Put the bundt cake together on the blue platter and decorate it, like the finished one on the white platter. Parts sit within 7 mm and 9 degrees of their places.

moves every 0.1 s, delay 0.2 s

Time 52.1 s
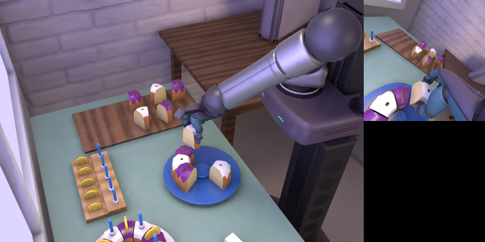C541 R506703471499600500459499591051t515512624i524578625m507578625r490542559l478540554e570585413

R502536500
R502527499
R502519499t499504500i500498500m500498500
R501511500t500501500i500499500m500499500
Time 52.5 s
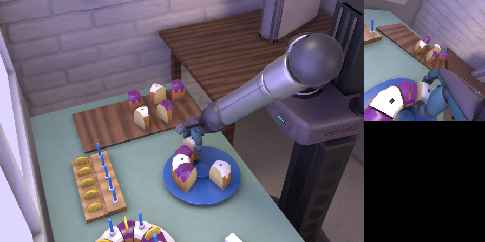C541 R506716470498600500459499591051t515512624i524578625m507578625r490542559l478540554e563595408

R501506500t500499500i500501500m500501500
Rt501497500i500503500m500503500
Rt501495500i500506500m500505500
Rt500493500i500510500m500509500r500500502l500500502
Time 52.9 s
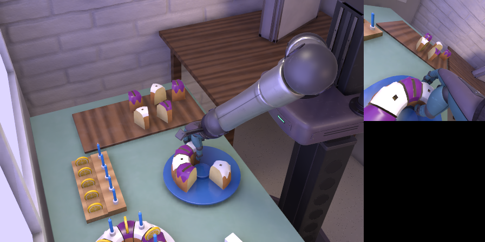C541 R507720470498600500459499591054t515511624i524579625m507579625r490542559l478540554e561600406

Rt500496500i500507500m500507500r500500503l500500503
Rt500499500i500503500m500504500r500498506l500500503
Rt500501500r500498504
R500495502t500497500i500504500m500504500r500499503l500500502
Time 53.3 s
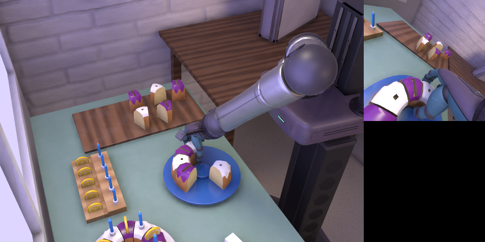C541 R507720470498600500459499591068t515505625i524588625m507588625r490542561l478540556e561600406

R500486501i500504500r500500502
R500471502i500503500
R500454502l501500501
R491450512500499500500
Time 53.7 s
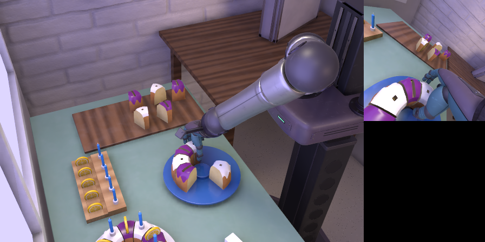C541 R507717470498600500459499591074t515503625i524591625m507591625r490540566l478540558e561599407

R477460526500498500500l501499501
R462478541500497499500
R453493549
R450503552500497499500
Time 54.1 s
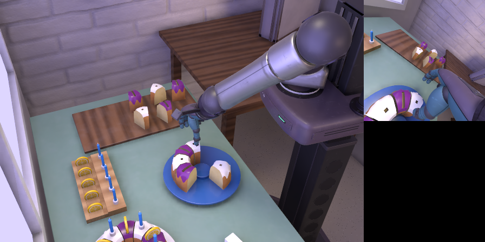C541 R502703474498600500458499591075t515502625i524591625m507592625r490540566l479540559e565587413

R451508553
R451511553500497500500
R451511552
R452511552500498500500
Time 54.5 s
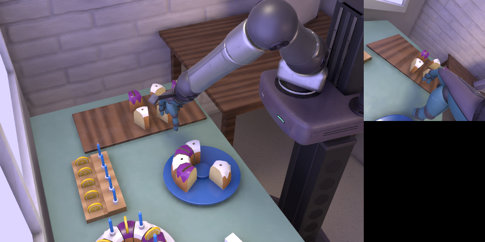C541 R485703491500600500455500589075t515502625i524591625m507592625r490540566l479539559e543585424

R453511551500498500500
R459510545500498500500
R468507535
R480504522500499501500
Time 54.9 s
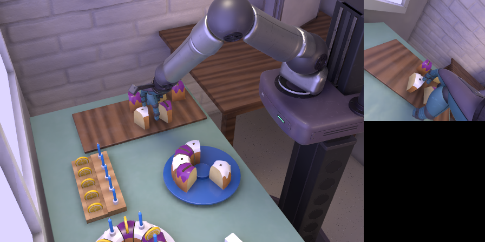C541 R468708508501600500453501588075t515502625i524591625m507592625r490540566l479539559e524589440

R491502511
hold
hold
R500499500
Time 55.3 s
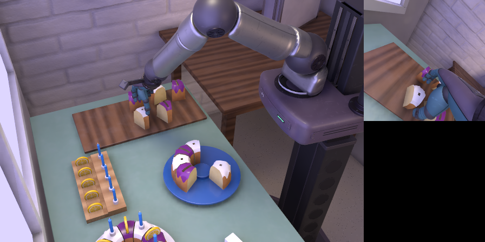C541 R461709516500600500452500588075t515502624i524591625m507592625r490540566l479539559e517592449

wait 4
R501499500
hold
hold
R501505499
R501511499
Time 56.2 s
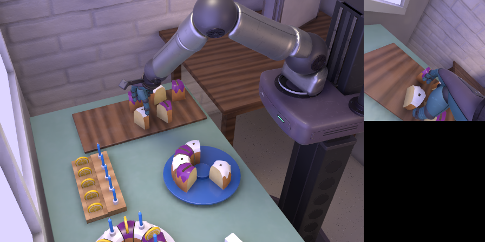C541 R461709516500600500452500588075t515502624i524591625m507592625r490540566l479539559e517592449

R501521499
R501527500
R502527500
R502522500t500506500i500494500m500494500
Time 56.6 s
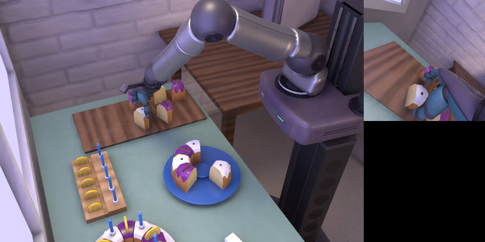C541 R461714515500600500452500588075t515502624i524591625m507592625r490540566l479539559e515594449

R501513500t500512500i500488500m500488500
Ri500488500m500488500
R501502501t500511500i500489500m500488500
Rt500501500i499500500m499500500
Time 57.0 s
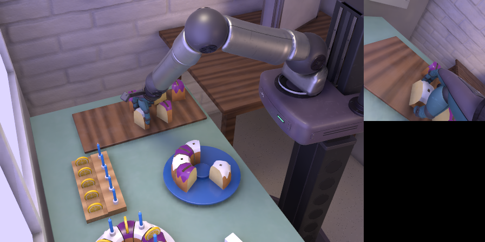C541 R461721515500600500452500588059t515509625i524584625m507584625r490540566l479539559e512601448

Rt500505500i499500500m499500500r500500497l500500498
hold
Rt500506500i500497500m500497500r500500497l501500497
Rr500500497
R501496501r500500497l501501498
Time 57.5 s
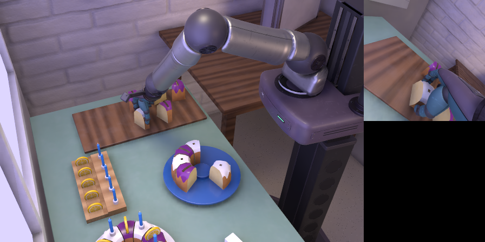C541 R461721515500600500452500588058t515510625i523583626m506583626r490540564l478539558e512601448

R501488501m500497499l500501498
R501481500500497500500t500506499i500496499m500497499r500501498
R501476500501493500500
R502476497500487500500
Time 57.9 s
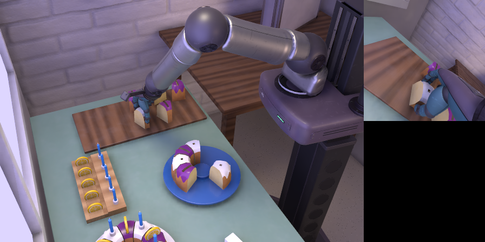C541 R461719515500600500452500588056t515511625i523581626m506581625r490540561l479540555e512600448

R505479495500482500500
R507481490500479500500
R510483485500477500500
R513484479500477500500t500506500i500496500m500496499r500501499l500500499
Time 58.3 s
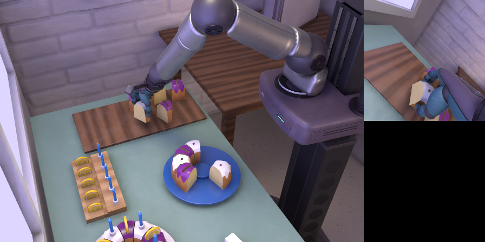C541 R462711514500600500439500579054t515512624i524581625m506581625r490541560l479540554e516591452

R517485475500476500500e517473511
R520486470500476500500e519475505
R523487465499476500500e521477502
R523489463499477500500e521479501
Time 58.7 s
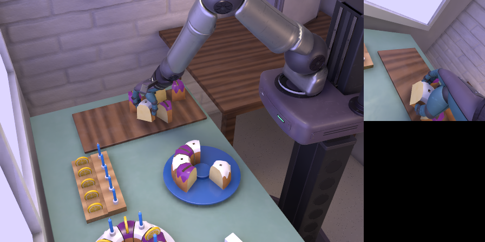C541 R466706507500600501420500559053t515512624i524580625m506580625r490542559l478540554e521581457

R523490464499477500500e520481502
R522492467500477500500e517483505
R521492468500477500500e516484507
R520493469500477500500e514485508
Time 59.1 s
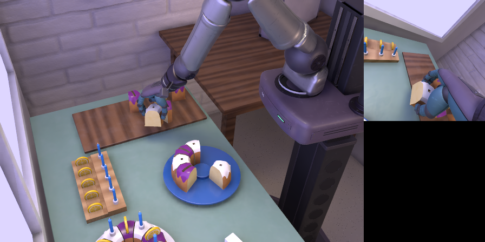C541 R474703494500600500406500535053t515512624i524579625m506580625r490542559l478540553e528574457

R520492469499476500500e514486508
R520493469499476500500e514487508
R521493469499476500500
R520492469500476500500t501506500m500497500
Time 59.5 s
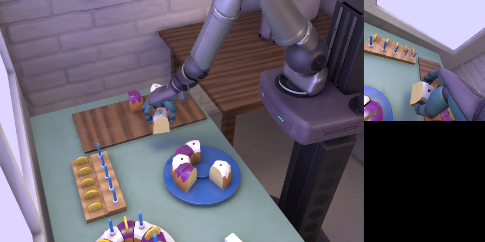C541 R481700484500600501400500508052t515512624i524579625m506580625r490542559l478540553e533569459

R520492469500476500500
R520492469500476499500
R520493469499477500500
R520493469499477500500
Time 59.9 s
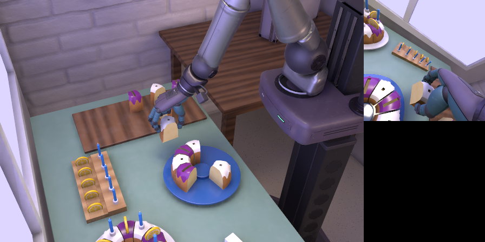C541 R487698473500600501402500479052t515513624i524579625m506579625r490542559l478540553e538565461

R521493469499477500500
R521492467500477500500
R523492465500477500500
R524493463500476500500
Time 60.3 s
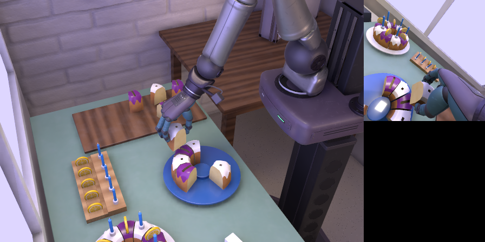C541 R494695462500600500411500454051t515513625i524579625m506579625r490542559l478540553e543562463

R524495464500476499500
R522497467500477499500
R520500471499477499500e501500495
R517502475499477500500
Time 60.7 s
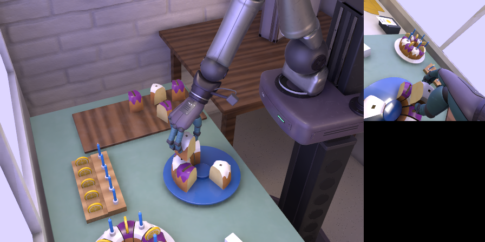C541 R502694449500600501428500431051t515513625i524579625m506579625r490542559l478540553e547559464

R514505479499476500500
R512507483500476500500
R509510487500476500500
R507512491500478500500
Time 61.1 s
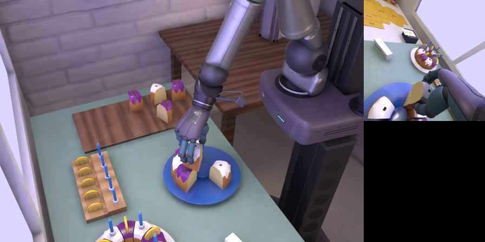C541 R507695441500600500449500414051t515513625i524579625m506579625r490542559l478540553e547559462

R505513494499480500500
R503510497499484500500
R502506500
R501502501500495500500
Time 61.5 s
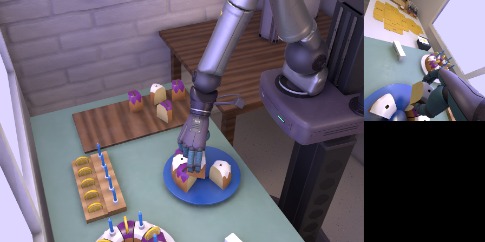C541 R510699437500600500473500404051t515513625i524579625m506579625r490542559l478540553e541563460

hold
Rt499506499
hold
hold
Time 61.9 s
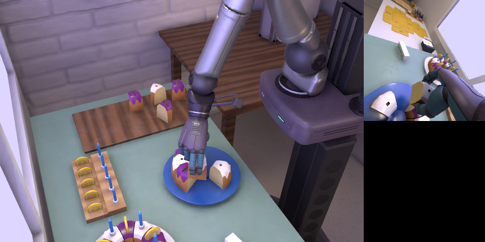C541 R510700437500600500479500402051t515513625i524579625m506579625r490542559l478540553e539565460

R501505501
R501513501
R501527501
R501537502
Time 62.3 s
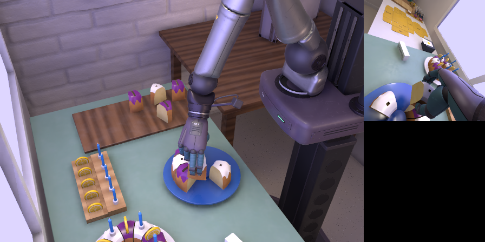C541 R510701437500600500479500402051t514513624i524579625m506579625r490542559l478540553e538565460

R502540503
R502536503
R502527504
R501519504t501504500m500498500
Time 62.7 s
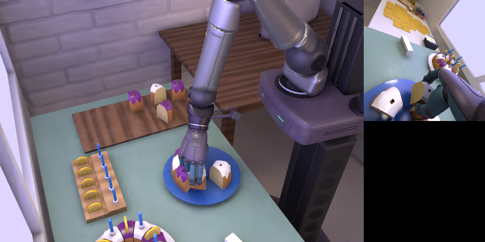C541 R510713437500600500479500402051t514514624i524579625m506579625r490542559l478540553e529574456

R501511503t500501500i500499500m500499500
R501506502t500499500i500501500m500501500
Rt500497500i500504500m500503500
Rt500495500i500506500m500506500
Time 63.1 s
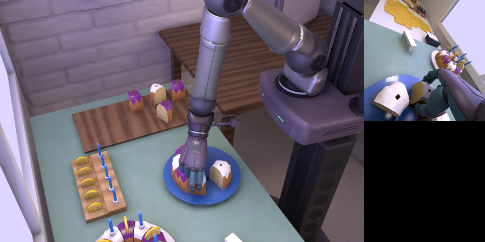C541 R510719438500600500479500402052t515513624i524579625m506580625r490542559l478540553e522581454

Rt500493500i500508500m500508500r500499503l500500502
Rt500495500i500505500m500506500r500499505
Rm500503500
Rt501500500r500499503l500500502
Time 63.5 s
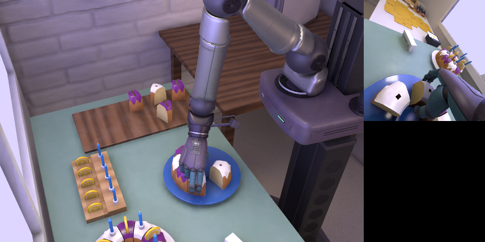C541 R510720438500600500479500402065t514507624i524587625m506587625r490541561l478540554e522582454

Rr500500503
R501495501t500497500i500504500m500503500r500500503l500500502
R501487501t500496500r500500503
R501473501m500503500l500500502
R500456502500498500500r499500500l501499502
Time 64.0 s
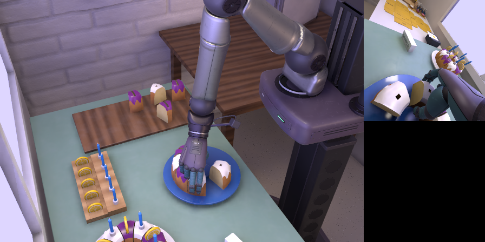C541 R510720438500600500479500402068t515505624i524588625m507589625r490540566l478540557e522581454

R499450514500496500500r500500499
R496457534500493500500e529469523
R493472553500492500500e511485523
R491487564500492500500
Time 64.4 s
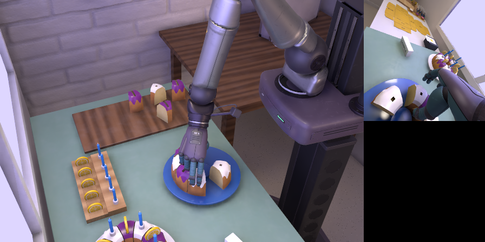C541 R510707439500600500481500402075t515502624i524591625m507592625r490540567l479539559e531571459

R490497569500493499500
R491502570500493499500
R491504571500492499500
R491504570500492500500
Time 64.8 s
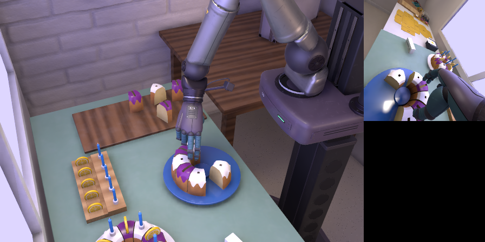C541 R507701458499600500490500400075t515502624i524591625m507592625r490540566l479539559e532568467

R491505570501492500500
R491505569501492500500
R491505569501492500500
R491505569500492500500
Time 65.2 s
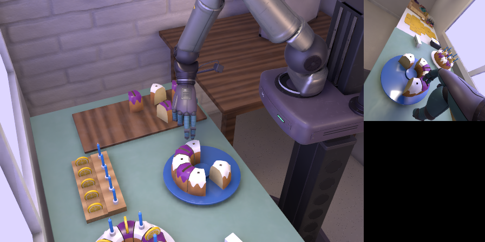C541 R503702482500600500499500400075t515502624i524591625m507592625r490540566l479539559e524573476

R491505569500493500500
R491505570500493500500
R491505569500492500500
R491505569500492500500
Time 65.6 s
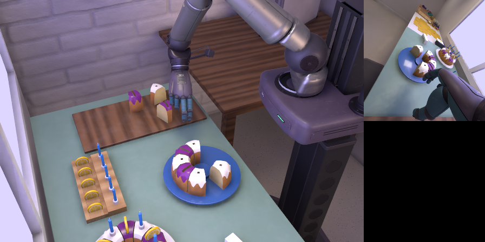C541 R500704505500600500509500400075t515502624i524591625m507592625r490540566l479539559e516581487

R491505569501493500500
R491505569501494500500
R492505568501494500500
R492506566500494500500e499534544
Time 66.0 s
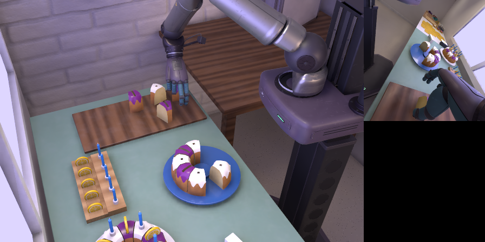C541 R496706529500600499517499402075t515502624i524591625m507592625r490540566l479539559e511591500

R493506557500493500500
R495507543500493500500
R497505526501494500500
R499503512
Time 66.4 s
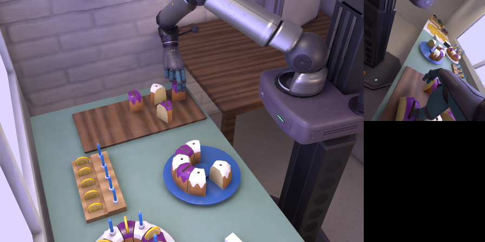C541 R493708551500600499524499403075t515502624i524591625m507592625r490540566l479539559e510603514

hold
hold
hold
R501499500
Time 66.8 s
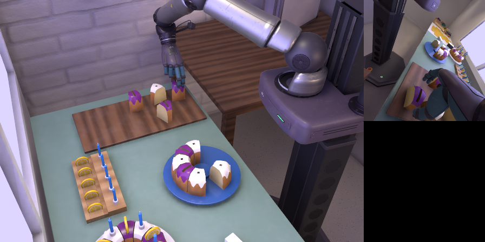C541 R491709558501600500530500404075t515502624i524591625m507592625r490540566l479539559e510608519

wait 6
R502499498
hold
hold
hold
hold
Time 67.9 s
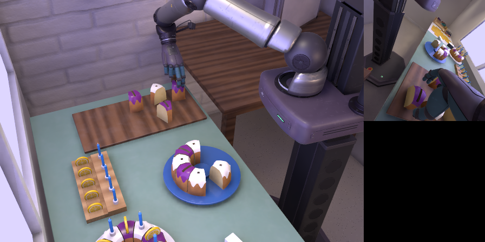C541 R492709558501600500529500404075t515502624i524591625m507592625r490540566l479539559e510607519

R500505499
R500511499
R500521499
R501526499
R501526499500500501500
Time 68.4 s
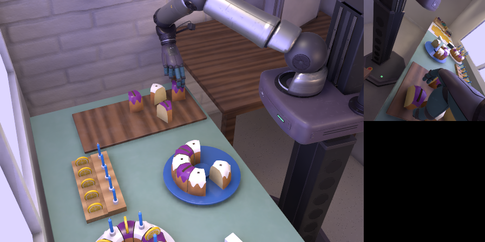C541 R491711558501600500529500404075t515502624i524591625m507592625r490540566l479539559e510608519

R501520499t500507500i500493500m500494500
R501512499t500513500i500487500m500488500
R502506499t500513500i500487500m500488500
Rt500506500i500493500m500489500
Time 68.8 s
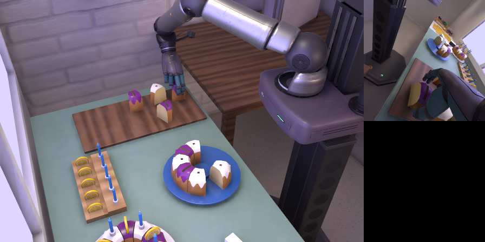C541 R491719558500600500529500404072t515503624i524590625m507591625r490540566l479539559e509614520

Rt500503500i499500500m500501500r500500499
Rt501505500i499500500r500500497l500500497
hold
Rt501507500i500496500m500497499r500500497
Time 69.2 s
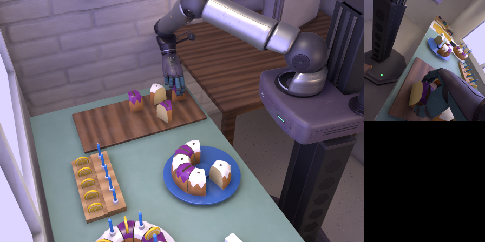C541 R491721558500600500529500404057t515509624i524581625m507581626r490540566l479539559e508615521

Rr500500497l501501498
R501496499i500495500r500500497l501501498
R501487499l500501498
R502477497500497500500r500501498l500501498
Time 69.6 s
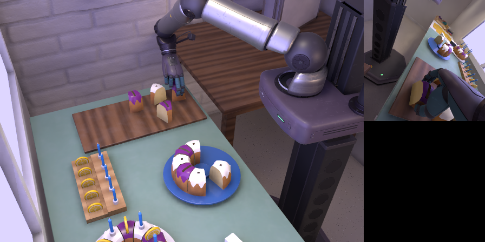C541 R491721558500600500529500404057t515511624i524582625m507583625r490540562l479539556e508615521

R504469493500491500500
R508467482500485500500
R513469468500480500500e499465467
R518475453500479500500e500461457
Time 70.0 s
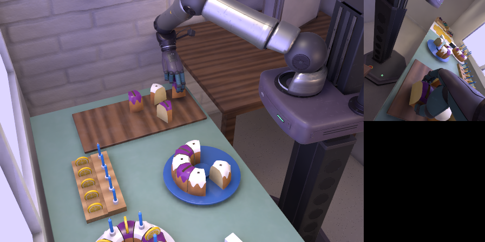C541 R492715557500600500533500405055t515511624i524581625m507582625r490541560l479541554e509611518

R523481442500479500500e503459451
R526486436500480499500
R526488434500479499500
R526490433500478499500t499506500i500496500m500497500r499501499
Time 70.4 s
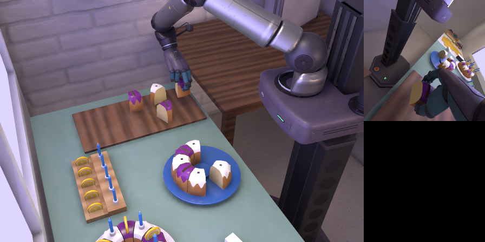C541 R497706544499600500554501416054t515512624i524581625m507581625r490541560l479541553e509598505

R526491433500477500500
R527491433500477500500
R527491433499477499500e523471453
R527491433499477499500
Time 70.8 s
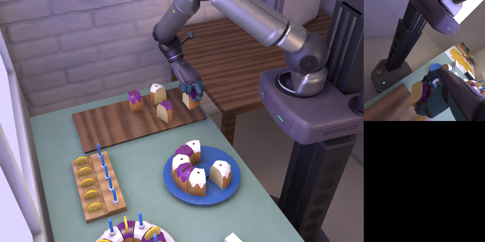C541 R505703521499600501573501432053t514512625i524580626m507581625r490542559l479541553e512586487

R526491434500477499500
R526491434500477500500
R526492434500478500500t501506500i500496500
R527492434499479500500
